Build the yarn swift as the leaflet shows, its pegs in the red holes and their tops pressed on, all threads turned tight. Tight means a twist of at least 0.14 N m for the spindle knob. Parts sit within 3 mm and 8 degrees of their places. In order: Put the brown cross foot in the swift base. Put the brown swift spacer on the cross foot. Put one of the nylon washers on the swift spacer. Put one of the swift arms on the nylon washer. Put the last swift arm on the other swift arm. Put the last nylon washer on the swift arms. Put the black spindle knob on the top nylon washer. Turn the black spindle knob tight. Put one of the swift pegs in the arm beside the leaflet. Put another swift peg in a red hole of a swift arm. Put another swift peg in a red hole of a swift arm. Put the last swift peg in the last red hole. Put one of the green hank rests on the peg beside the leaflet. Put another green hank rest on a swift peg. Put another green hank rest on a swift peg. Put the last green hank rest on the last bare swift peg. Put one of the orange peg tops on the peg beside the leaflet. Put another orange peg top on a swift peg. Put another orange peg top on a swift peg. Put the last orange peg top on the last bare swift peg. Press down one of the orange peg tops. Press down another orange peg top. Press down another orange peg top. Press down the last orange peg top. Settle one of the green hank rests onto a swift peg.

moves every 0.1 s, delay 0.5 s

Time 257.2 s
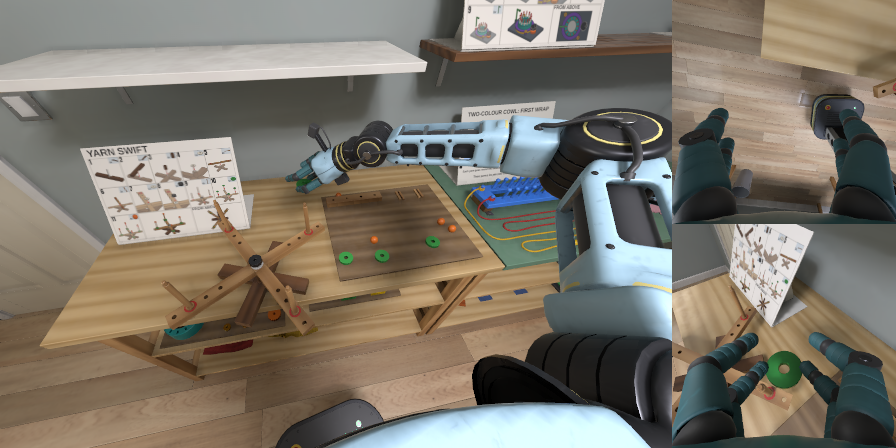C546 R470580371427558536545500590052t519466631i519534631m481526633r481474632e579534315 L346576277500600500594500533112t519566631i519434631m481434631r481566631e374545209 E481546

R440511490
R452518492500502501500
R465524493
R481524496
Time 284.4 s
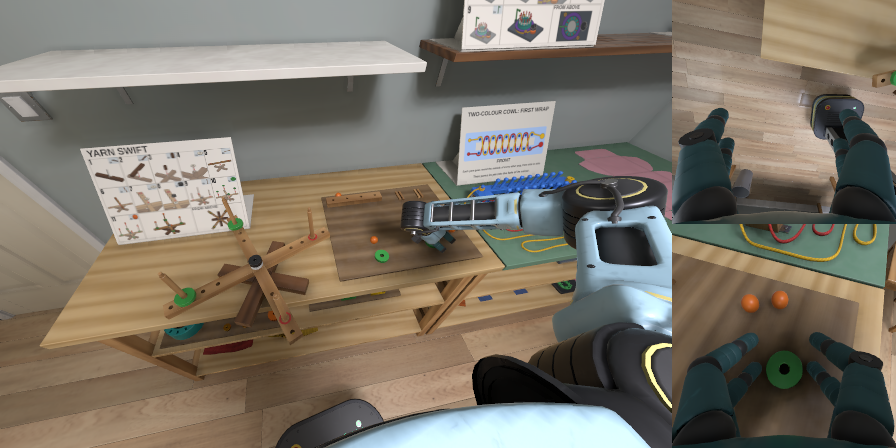C546 R581638368559573534550500414052t519466631i519534631m481534631r481466631e597555307 L346576277500600500594500533112t519566631i519434631m481434631r481566631e374546210 E481546

Rm500487499r500511500
Rm500486499r500510500
Rm500487498r500507500
Rm500487498r500511499
Rm500487498r500513498
Rm500486497r500515497
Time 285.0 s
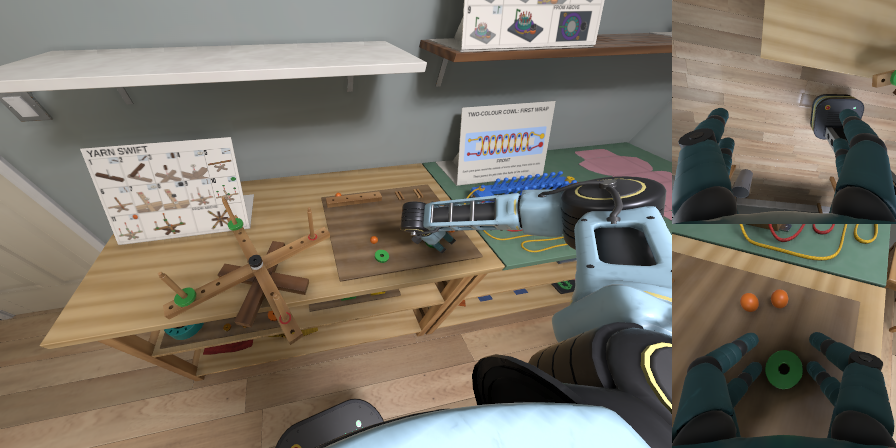C546 R581638368559573534551500414052t519466631i519534631m481532631r481470631e597555307 L346576277500600500594500533112t519566631i519434631m481434631r481566631e374546210 E481546

Rm500485496r500516496
Rm500484496
hold
hold
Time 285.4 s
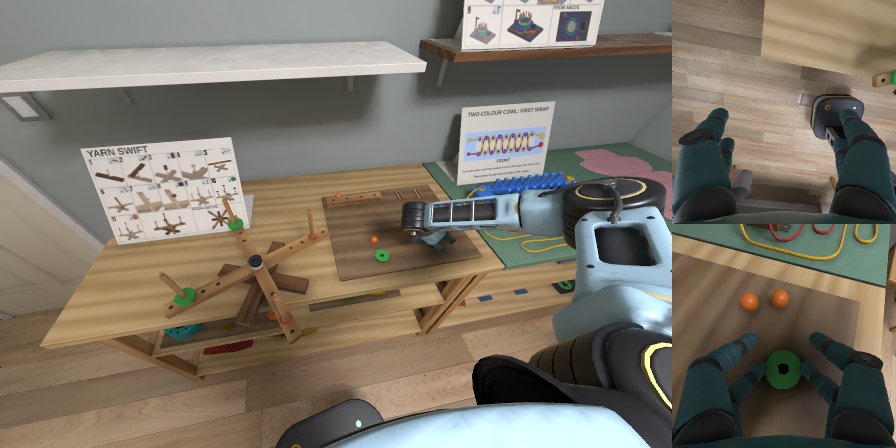C546 R581638368559573535551500414052t519466631i519534631m481525632r481473632e597555307 L346576277500600500594500533112t519566631i519434631m481434631r481566631e374546210 E481546

R501493499
R501485499
R500472500500498500500
R499462499500496500500
R495450499500491500500
R491440499500487500500
R483435499500483500500
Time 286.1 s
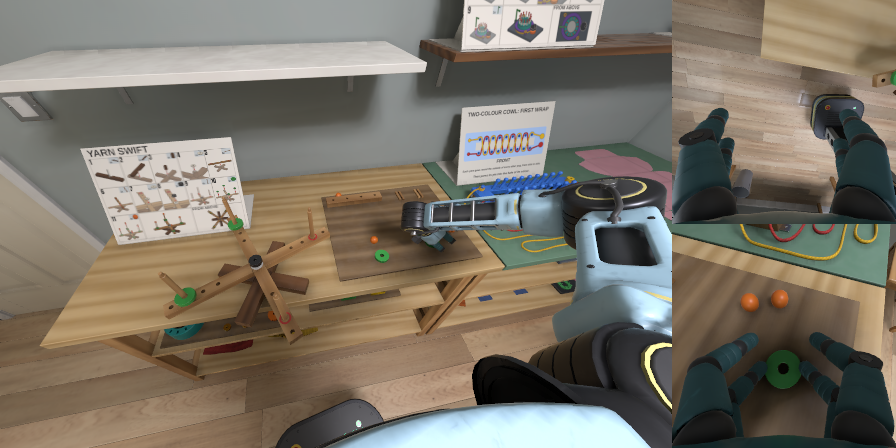C546 R581637368559573535551500414052t519466631i519534631m481525632r481473632e598555306 L346576277500600500594500533112t519566631i519434631m481434631r481566631e374546210 E481546

R475435499500482500500
R464441499500481499500e503485496
R454449499500481499500e492482507
R444460499500481499500
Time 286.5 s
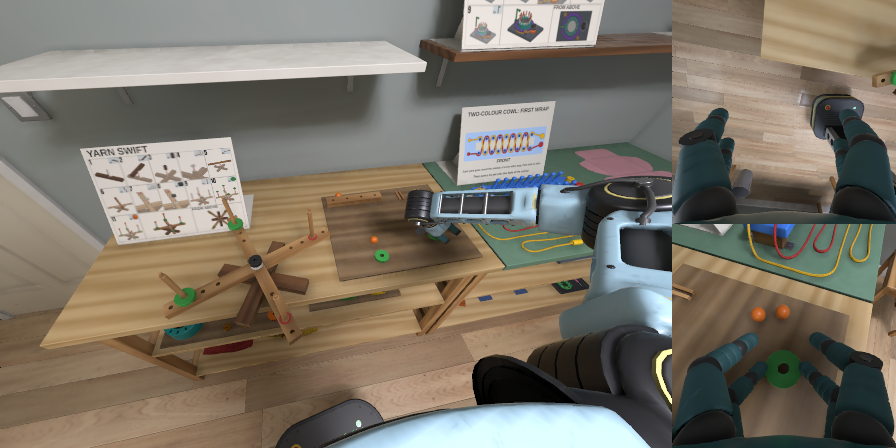C546 R580624368556573538556500417052t519466631i519534631m481525632r481473632e603551301 L346576277500600500594500533112t519566631i519434631m481434631r481566631e374546210 E481546

R437470499500481500500
R434477499500481500500
R432480499500481500500
R432482499500481500500
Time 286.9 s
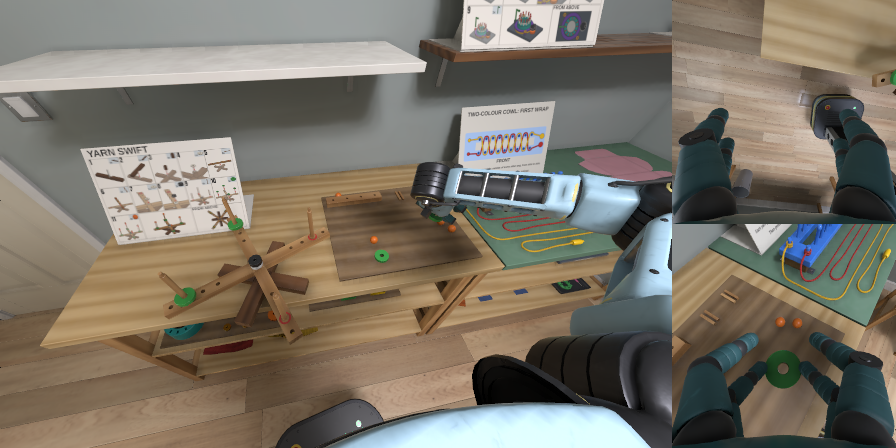C546 R568601368545573551574500433052t519466631i519534631m481525632r481473632e606547298 L346576277500600500594500533112t519566631i519434631m481434631r481566631e374546210 E481546

R431483499500481501500
R431483499500481501500e462484520
R431483499500481501500
R431483499500480501500
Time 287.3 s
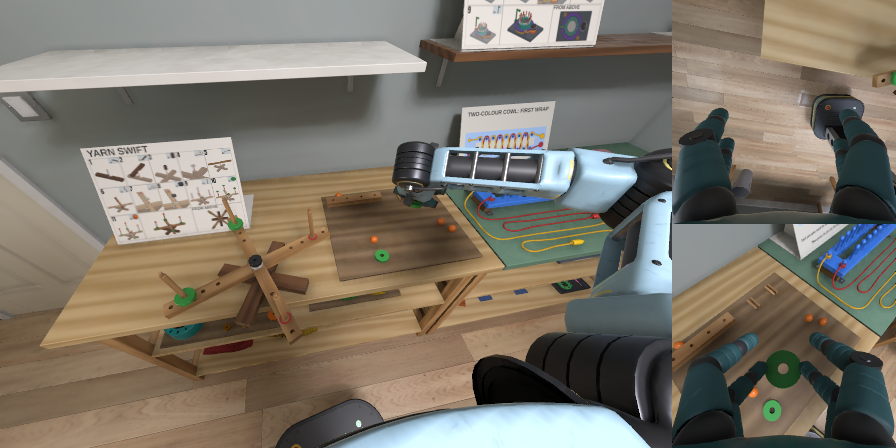C546 R549592368535573558586500448052t519466631i519534631m481525632r481473632e597541305 L346576277500600500594500533112t519566631i519434631m481434631r481566631e374546210 E481546

R432484499500480501500
R432487499500481501500
R435492499500482501500
R445502499500486501500
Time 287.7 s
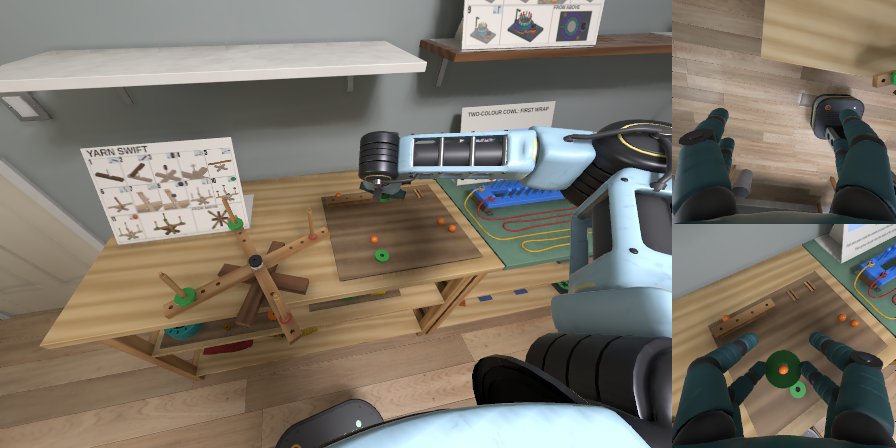C546 R525587368522573564595499468052t519466631i519534631m481525632r481473632e585536313 L346576277500600500594500533112t519566631i519434631m481434631r481566631e374546210 E481546

R458511500501490501500
R475517500
R489518500
R497513499
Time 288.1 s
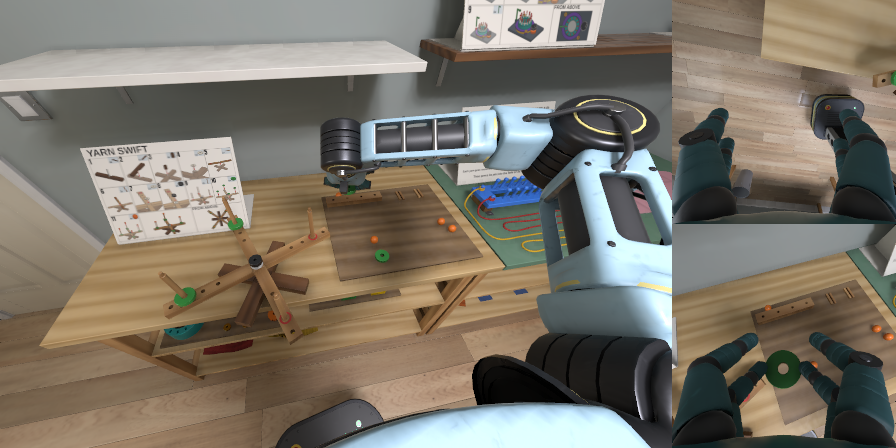C546 R502582369508574567599499489052t519466631i519534631m481525632r481473632e571533317 L346576277500600500594500533112t519566631i519434631m481434631r481566631e374546210 E481546

R501507499
hold
hold
hold
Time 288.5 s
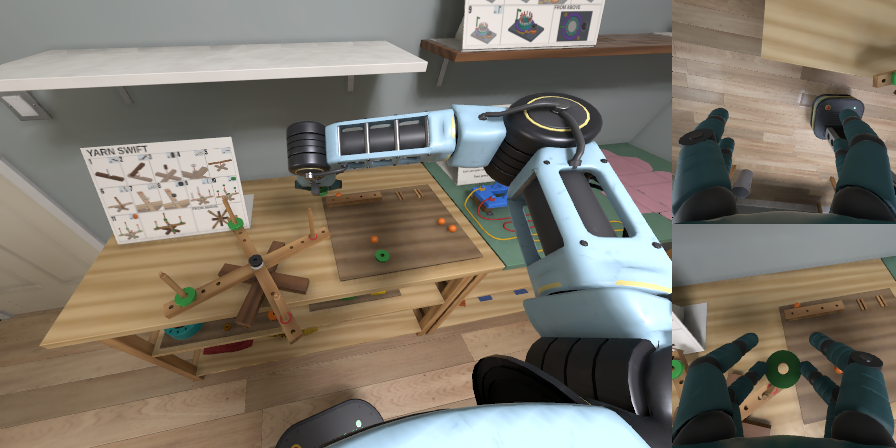C546 R488585369501573568600499500052t519466631i519534631m481525632r481473632e563535320 L347576277500600500594500533112t519566631i519434631m481434631r481566631e374546210 E481546

hold
hold
hold
hold
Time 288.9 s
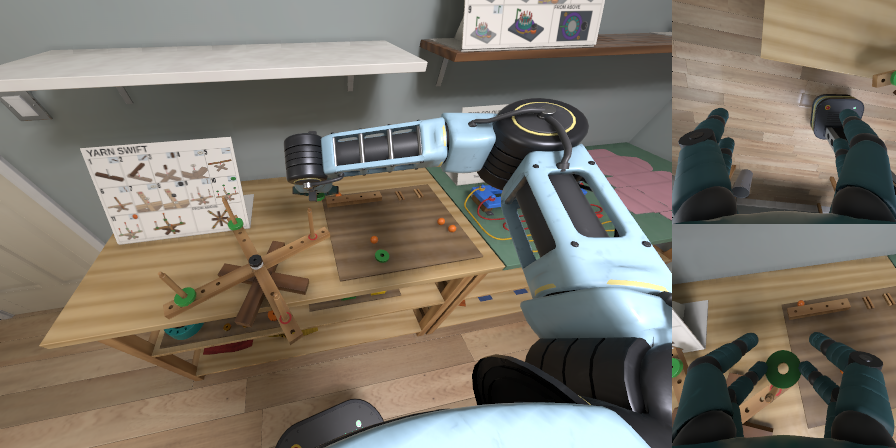C546 R487588369500573568600500501052t519466631i519534631m481525632r481473632e563536320 L346576277500600500594500533112t519566631i519434631m481434631r481566631e374546210 E481546

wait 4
R499500493e496497500
R496500487e493496500
R493499481
R491499480
R491500481
R493501484
R496504489
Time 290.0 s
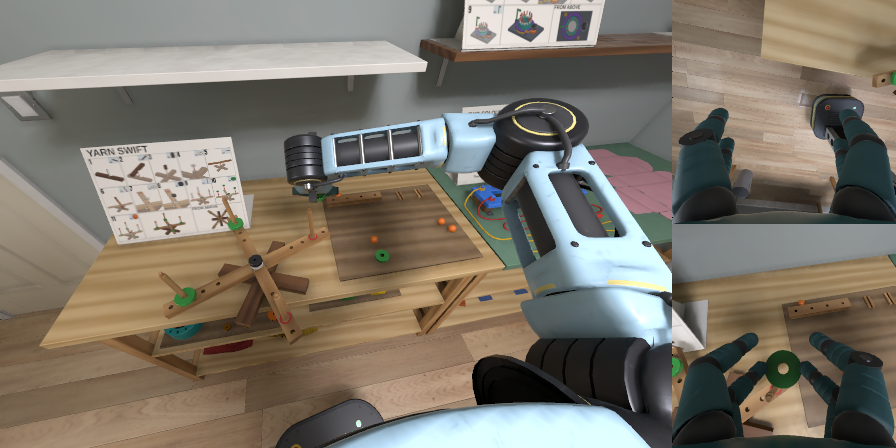C546 R487588367500573568600500501052t519466631i519534631m481525632r481473632e562535320 L346576277500600500594500533112t519566631i519434631m481434631r481566631e374546209 E481546

R499506494
R501509497
R501511499
R501513499
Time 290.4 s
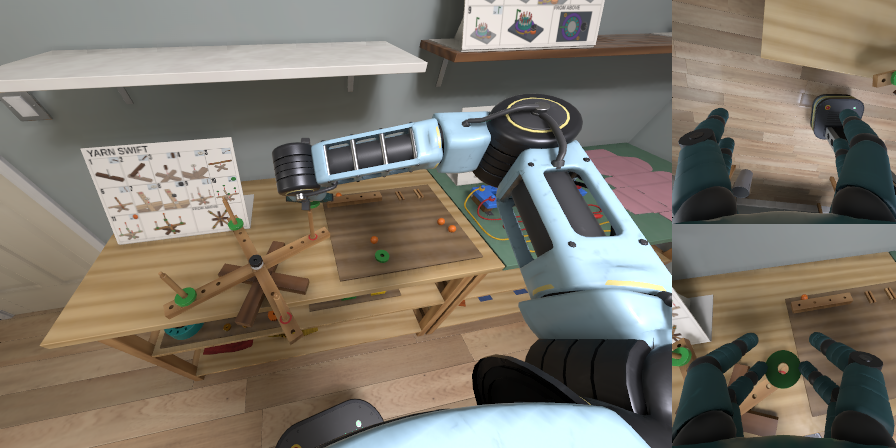C546 R484588361500573568600500500052t519466631i519534631m481525632r481473632e559535320 L346576277500600500594500533112t519566631i519434631m481434631r481566631e374546210 E481546

R501513499
R502509499
hold
hold
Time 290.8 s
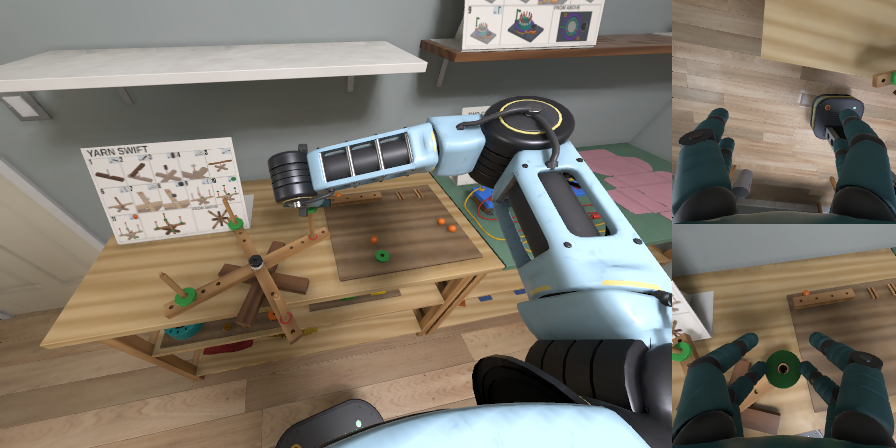C546 R483591359500573568600500501052t519466631i519534631m481525632r481473632e558536320 L346576277500600500594500533112t519566631i519434631m481434631r481566631e374546210 E481546

hold
R501509500
R501521500
R500536500
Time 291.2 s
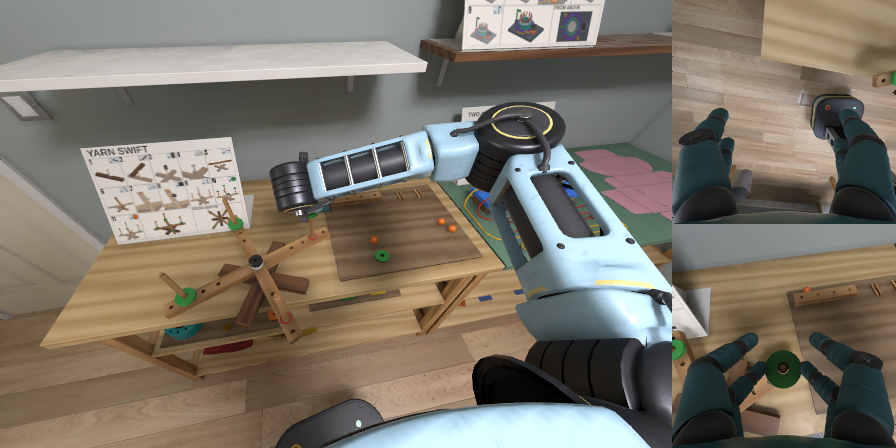C546 R483594359500573568600500500052t519466631i519534631m481525632r481473632e558537321 L346576277500600500594500533112t519566631i519434631m481434631r481566631e374546209 E481546

R501546499
R500547499
R501542499
R501531498
R501521498
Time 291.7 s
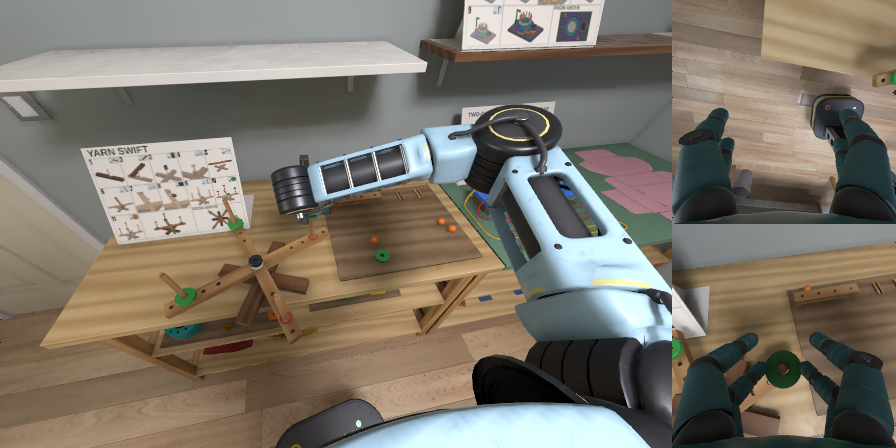C546 R483599360500573568600500500052t519466631i519534631m481525632r481473632e557540321 L346576277500600500594500533112t519566631i519434631m481434631r481566631e374546210 E481546

R501511499
hold
hold
hold
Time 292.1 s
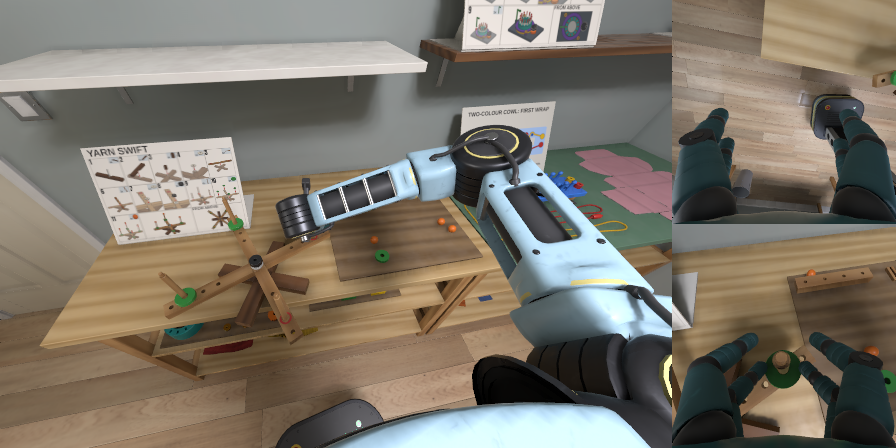C546 R483614360500573568600499500052t519466631i519534631m481525632r481473632e554547322 L346576277500600500594500533112t519566631i519434631m481434631r481566631e374546209 E481546

hold
Rm500499500r500503500
Rm500501500r500501500
Rt500498500i500502500m500502500r500498500
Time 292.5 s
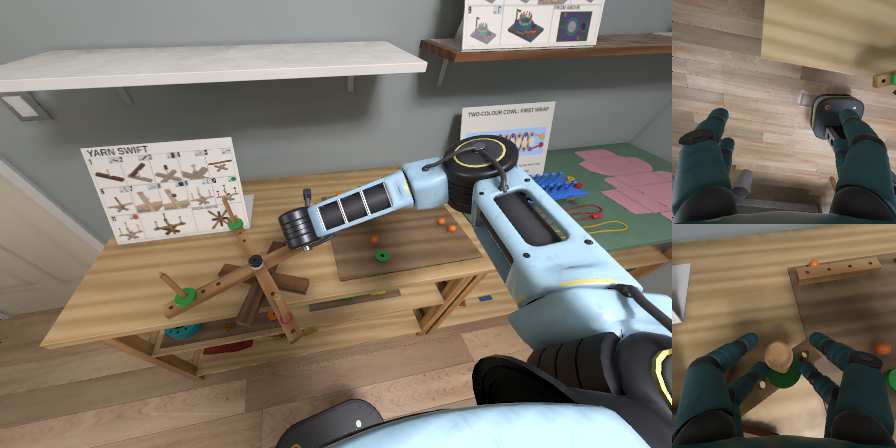C546 R482618360500573568600500500052t519466631i519534631m481525632r481473632e554549322 L346576277500600500594500533112t519566631i519434631m481434631r481566631e374546209 E481546

Rt500497500i500503500m500502500r500497500
Rt500499500i500501500
Rt500501500i500499500
Rm500508499r500494499
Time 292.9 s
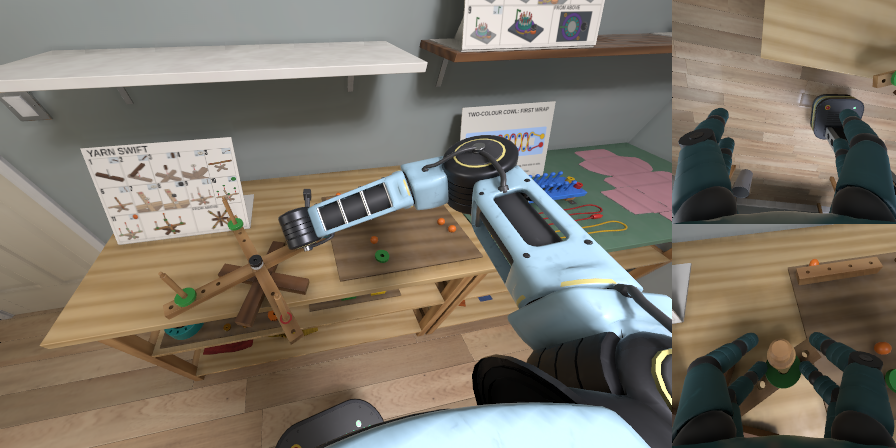C546 R482618360500573568600500501052t519466631i519534631m481526632r481472632e554549322 L346576277500600500594500533112t519566631i519434631m481434631r481566631e374546210 E481546

Rm500507499r500495499
hold
Rr500499499
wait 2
R502497491e500496500
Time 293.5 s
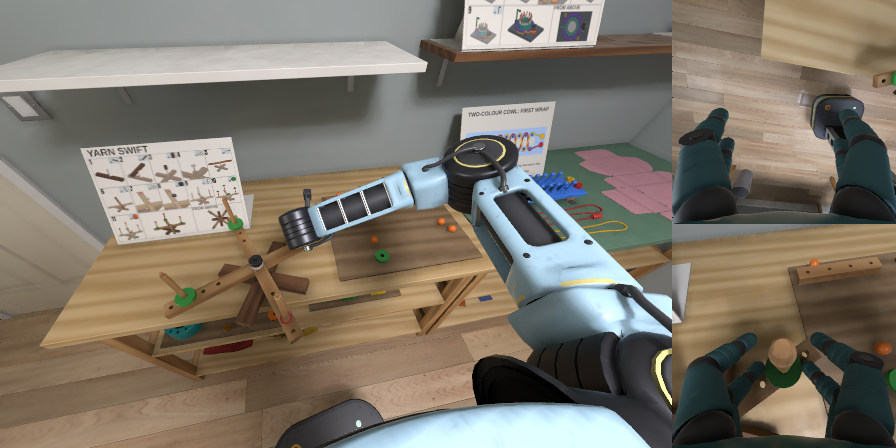C546 R483618360500573568600500501054t519465631i519535631m481531632r481467632e554549322 L346576277500600500594500533112t519566631i519434631m481434631r481566631e374546210 E481546

R502494482e500495500
R502491473e498492499
R502490468 Le500502502
R507489462500503500500
R514488456499506500500
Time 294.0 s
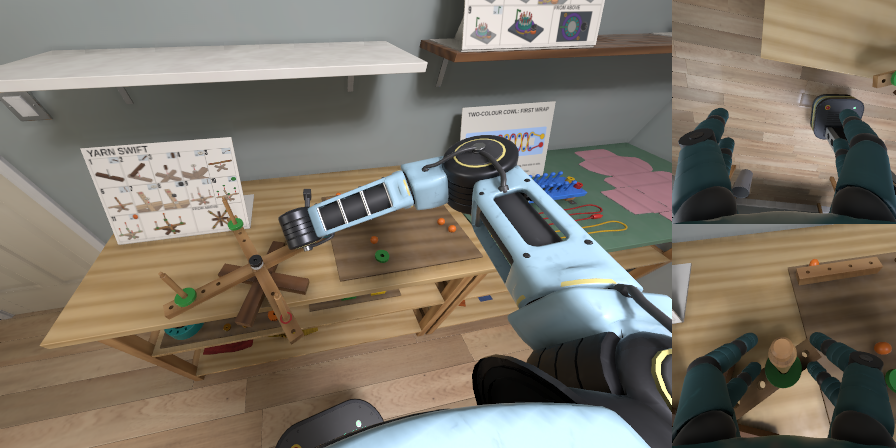C546 R483618359500573568600500501053t519465631i519535631m481535631r481465631e554549322 L346576277500600500594500533112t519566631i519434631m481434631r481566631e374546209 E481546

R528491453499510500500
R541493454500514500500
R551497463500517500500
R557499474500518499500
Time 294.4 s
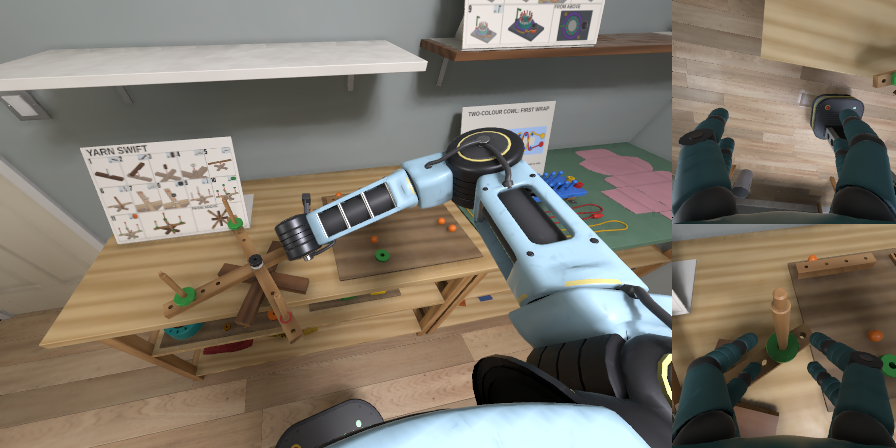C546 R483614349500573568600500500053t519465631i519535631m481535631r481465631e554545322 L346576277500600500594500533112t519566631i519434631m481434631r481566631e374546210 E481546

R560501491499518499500
R561501507499518499500
R560501524500519499500
R557502536500519499500
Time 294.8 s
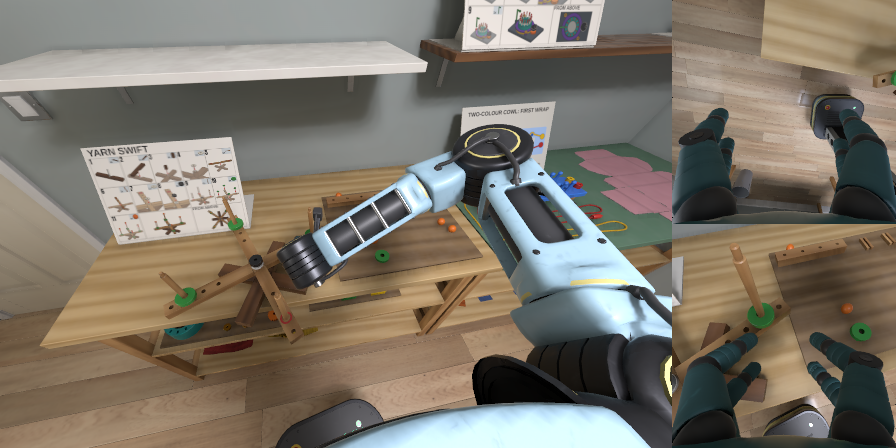C546 R497612333510573568599501484053t519465631i519535631m481535631r481465631e557545322 L347576277500600500594500533112t519566631i519434631m481434631r481566631e374546210 E481546

R554506543500519499500
R549511545500518500500
R542520540500516500500
R534529533500514500500
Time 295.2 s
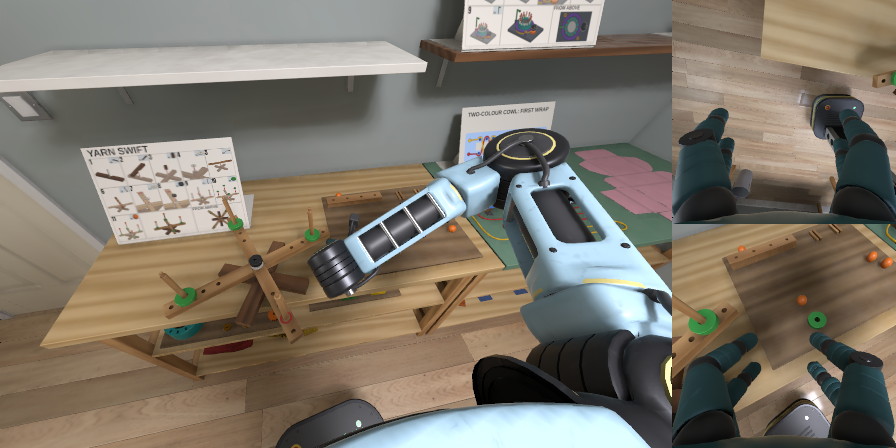C546 R514612335522574564595501467053t519465631i519535631m481535631r481465631e571546320 L346576277500600500594500533112t519566631i519434631m481434631r481566631e374546210 E481546

R523535522501511499500
R514535513501507499500
R507529505e492511504
R504521501e494505503
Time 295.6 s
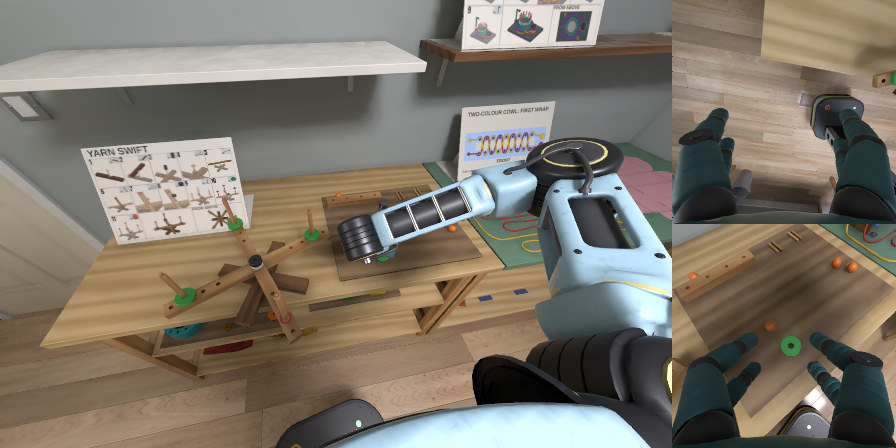C546 R531616349535574558586500449053t519465631i519535631m481535631r481465631e583547316 L346576277500600500594500533112t519566631i519434631m481434631r481566631e374546210 E481546

R502512500e495503502
R501505500500500501500
hold
R501500499
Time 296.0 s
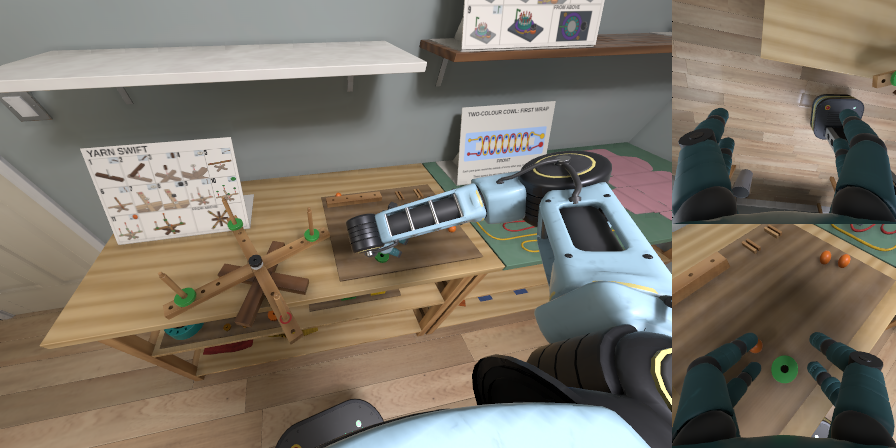C546 R537627355541573554580500440053t519465631i519535631m481535631r481465631e582552316 L346576277500600500594500533112t519566631i519434631m481434631r481566631e374546210 E481546

hold
hold
R501508499t500501500m500499500r500501500
R500517498
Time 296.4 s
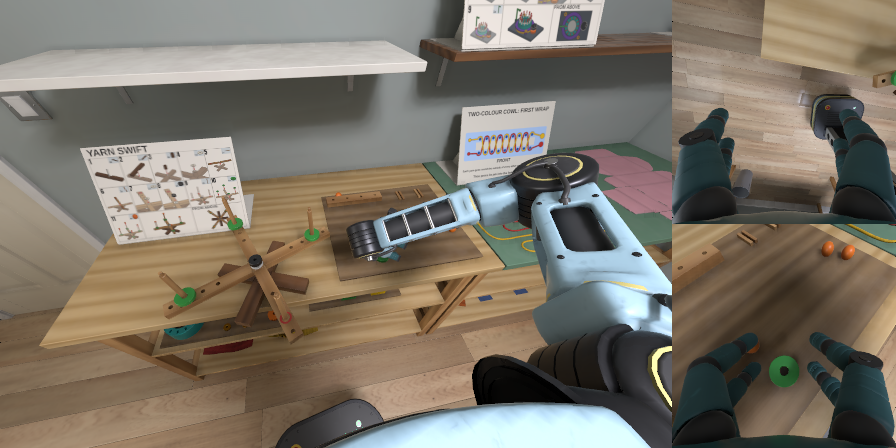C546 R537630355541573554580500440053t519465631i519535631m481535631r481465631e581552317 L346576277500600500594500533112t519566631i519434631m481434631r481566631e374546210 E481546

R500522498
R500520499501500499500
R501513499
hold
hold
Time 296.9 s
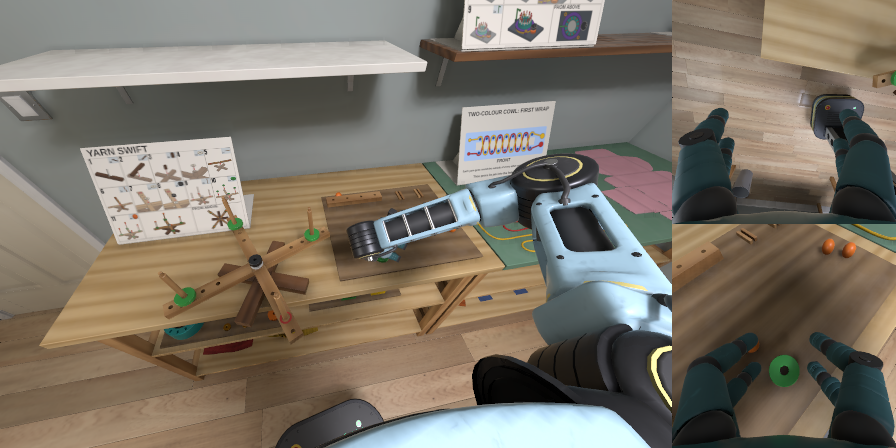C546 R537632355541574554580500440053t519466631i519535631m481535631r481466631e581554317 L346576277500600500594500533112t519566631i519434631m481434631r481566631e374546210 E481546

hold
Rm500493500r500509500
Rm500488500r500511500
Rr500510500
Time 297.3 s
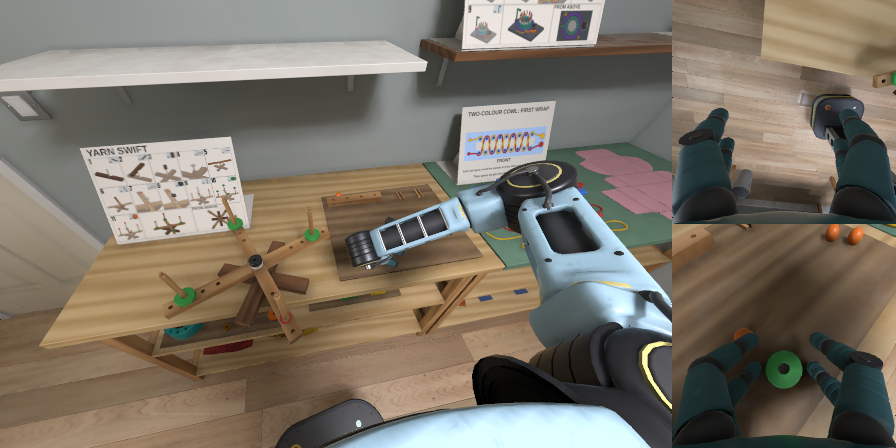C546 R537638354542573555580500440052t519466631i519535631m481534631r481466631e578556317 L346576277500600500594500533112t519566631i519434631m481434631r481566631e374546210 E481546

hold
Rm500492499r500507500
Rm500488498r500511499
Rm500485496r500514498
Rm500484496r500516496
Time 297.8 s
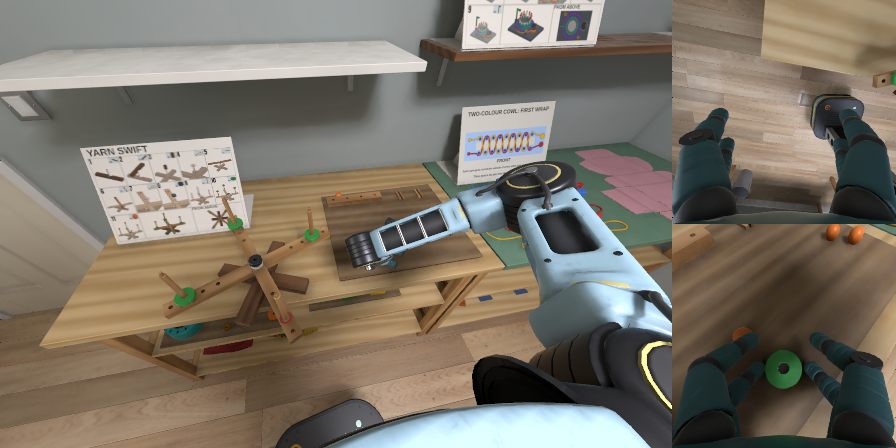C546 R537638354541573555580500440052t519466631i519535631m481528632r481473631e578556318 L346576277500600500594500533112t519566631i519434631m481434631r481566631e374546210 E481546

hold
hold
R501494500
R501486500
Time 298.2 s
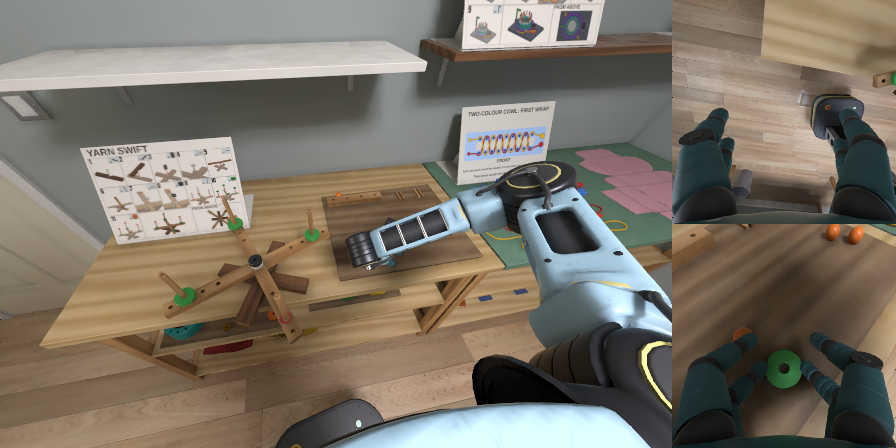C546 R537637354541573555580500440052t519466631i519535631m481526632r481474632e578556318 L346576277500600500594500533112t519566631i519434631m481434631r481566631e374546210 E481546

R501476500500498501500
R501467498500496500500
R499455497500491500500
R496445495500486500500
R492439493500482500500e526471485
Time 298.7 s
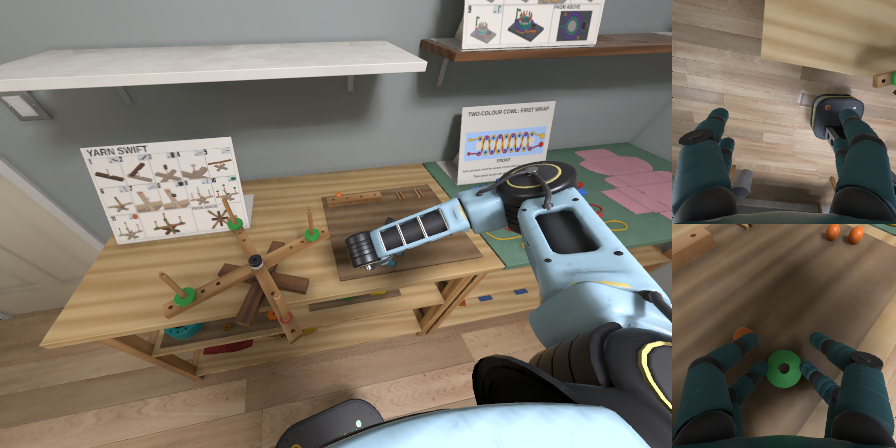C546 R537637354541573555580500440052t519466631i519535631m481526632r481474632e579556317 L346576277500600500594500533112t519566631i519434631m481434631r481566631e374546210 E481546

R487437489500480500500
R479440484500479500500
R471446479500478499500
R462455474500478499500
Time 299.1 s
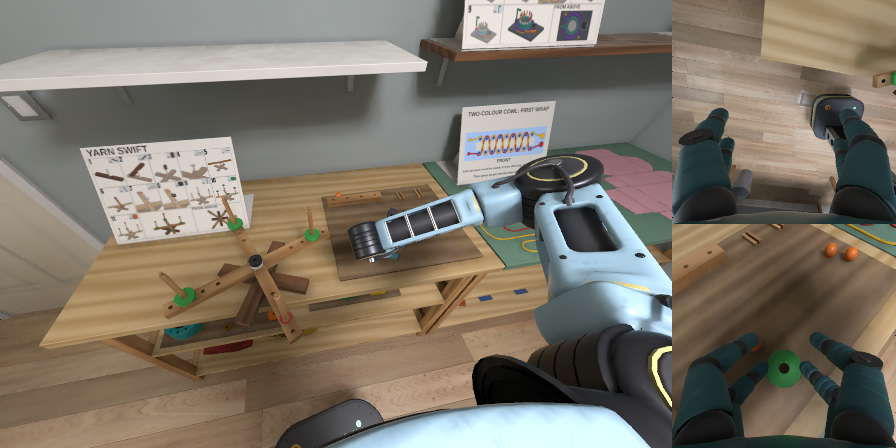C546 R536625354537573557584500445052t519466631i519535631m481526632r481474632e585549314 L346576277500600500594500533112t519566631i519434631m481434631r481566631e374546210 E481546

R454465470500478500500
R449473468500478500500e473481511
R446478467500478500500e467482513
R446481466500478500500e464482512
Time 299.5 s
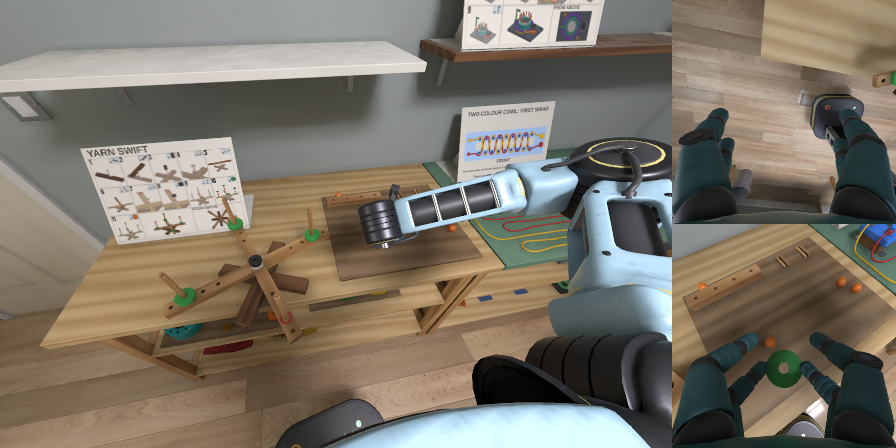C546 R530604351522573564594501466052t519466631i519535631m481526632r481474632e591541310 L346576277500600500594500533112t519566631i519434631m481434631r481566631e374546210 E481546

R446482465500478501500e463483510
R447482463500477501500
R448481462500477501500
R448481461500477501500
